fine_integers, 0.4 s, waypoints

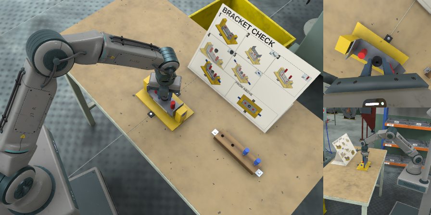R 617 112 64, 0 0 -100, 81 -59 0, 29. Base. Camera 342 -366 1013, 23 41 -88, 89 -45 2
61693,11152,6382,27958,14238,38,2871,0,0,0

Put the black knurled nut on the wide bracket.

61707,11156,6075,31429,500,112,0,2,1,1
